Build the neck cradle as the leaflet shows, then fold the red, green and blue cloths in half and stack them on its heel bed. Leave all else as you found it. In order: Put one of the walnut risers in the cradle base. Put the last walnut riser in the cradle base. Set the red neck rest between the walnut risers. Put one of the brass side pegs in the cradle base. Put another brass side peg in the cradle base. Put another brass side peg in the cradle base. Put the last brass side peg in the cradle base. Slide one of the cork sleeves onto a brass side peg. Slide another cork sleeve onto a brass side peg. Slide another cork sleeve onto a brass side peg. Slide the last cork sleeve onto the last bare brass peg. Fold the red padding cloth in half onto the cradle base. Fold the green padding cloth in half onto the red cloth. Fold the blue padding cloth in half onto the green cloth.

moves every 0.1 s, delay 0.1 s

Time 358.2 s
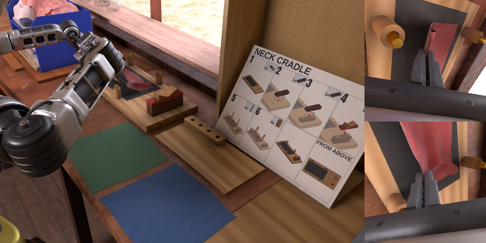C534 R445642524540584536566446553002e450582439 L421642555541584536566446553002e338597496

R493507495495501504500 L494507495495501504500
R495507496496501503500 L494507495496500503500
R496506497497501502500 L496505496497500502500
R497503498498500502500 L497504498498500502500
R499502498 L498502499
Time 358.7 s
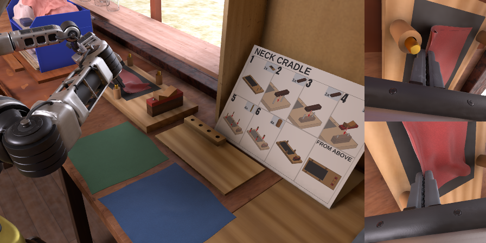C534 R443645522536589529569454555002e448585440 L418645553536588529569453556002e339598496

R500501499
hold
hold
hold
R500500500500500500510 L500500500500500500510
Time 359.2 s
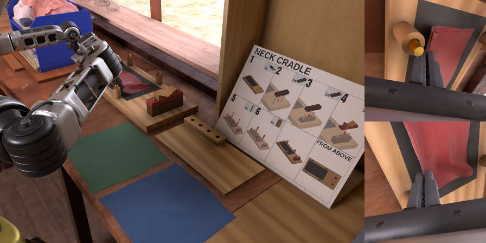C534 R442645522535589528570455556002e448585439 L418645552535589529569454556002e339598496

hold
hold
hold
R500500500500500500510 L500500500500500500510
hold
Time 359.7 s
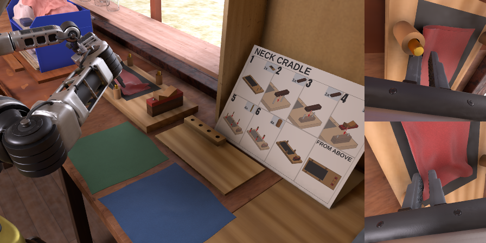C534 R442645522535589528570455556022e448585439 L418645552535589529569454556022e339598496

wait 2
R500499500 L500498500
R499497499 L499497500
R499495499 L499495499499500500500
R499494499 L498494499
R499494499 L498494499500501501500
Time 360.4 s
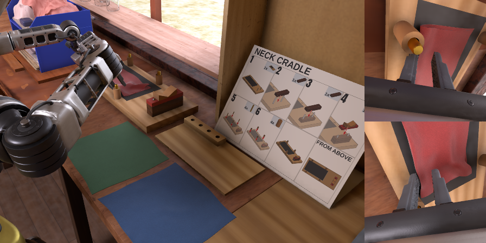C534 R442644521535589528570455556022e448584439 L417644552535589528569455556022e339597496

R498494498499501500500 L498494499
R497492498 L498492498499500501500
R496489497499500501500 L496489497
R496488496 L496487497499500501500
R497488496499500502500 L496488497499500502500
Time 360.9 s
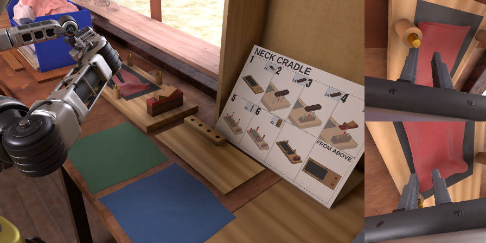C534 R440640520535590527570456556022e448581439 L416640551534590527570456556022e338595496

R496488497498500502500 L497488496498500502500
R496488497498500502500 L496488496498500502500
R495488496498500502500 L495488496498500502500
R496488496498500502500 L495488496498500502500
R496488497498500502500 L496488496498500502500
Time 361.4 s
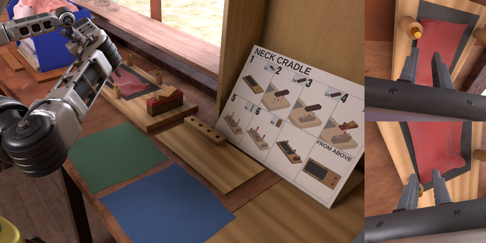C534 R438633518531592525572460557022e449578438 L414633549531592525572460557022e337592496

R496488496498500502500 L496488497498500502500
R496489496499500502500 L496489497499500502500
R497491497499500502500 L497490497499500502500
R497493498499500502500 L498493498499500502500
R498495499499500501500 L498495499
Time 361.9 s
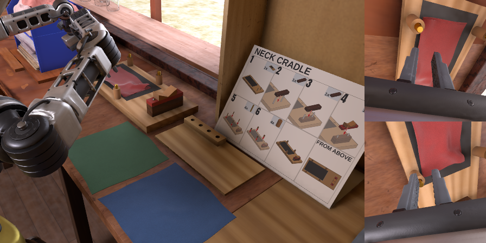C534 R436627517528593522573464558022e449575438 L411627548528594522573465558022e337588496

R499497499 L499497499
hold
hold
hold
R500500494499500501500 L499501494499500501500
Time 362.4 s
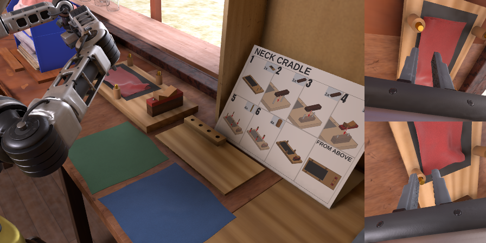C534 R436626516527594521573466559022e448574438 L411626547527594522573466559022e337587496

R499501487498501502504 L499501487498500502504
R499501479497501504500 L499501479497501504500
R498501473496500505504 L498501473496501505504
R498501468496500505500 L498502468495500505500
R497501464495501506503 L498502465495500506504
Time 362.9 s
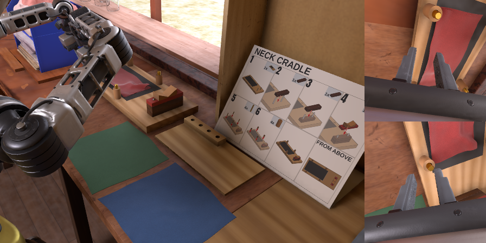C534 R435626506521596517575473560030e457572435 L410626537521596517576473559029e336587496

R498502463495501506500 L498502463495501506500
R499502463495501506503 L500502463495501506500
R502503464495501506500 L502503464495501505500
R505504464496500505500 L506504465496500504505
R509506465497500503500 L510505466497500503500
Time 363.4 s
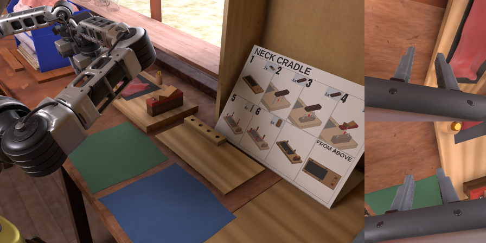C534 R435628487511599509579485560036e472569426 L410628518512599508578486560038e335586496

R512506466497501502504e524497480 L512506467498501503500
R514506468497501502500e523497478 L513507467498501502500
R514506468498500502500 L514507468498500502503e514497499
R514507467498500502500 L515507468498500502500e516498499
R514507468498500502504 L515505468499501502500
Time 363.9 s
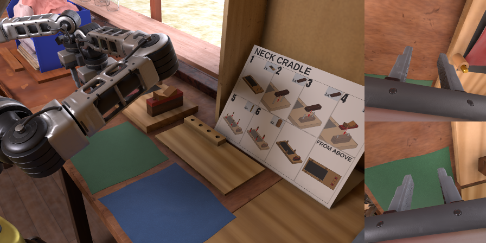C534 R442631467507600505579491560040e488569412 L418631498507600505579492561041e342586496

R514507468498500502500 L514506468498501502500
R514507468498501502500 L514507468498500502504
R514507468498501502500 L515507468498500502500
R514507468498500502504 L515507468
R514507468498500502500 L514507468499500501500
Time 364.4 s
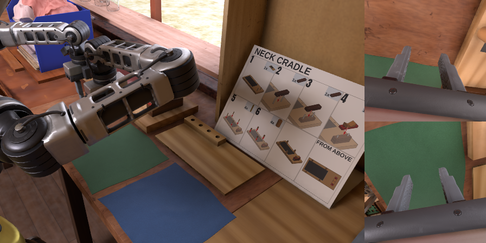C534 R448635451504600503580495560048e496571401 L425634483503600502580496560045e351587494

R514507468498500502500 L514507468498500502504
R514509468498500502500 L514508469498501502500
R514512469498501502500 L514511470498501502500
R512516472 L513516472
R511520475499500500500 L512521475
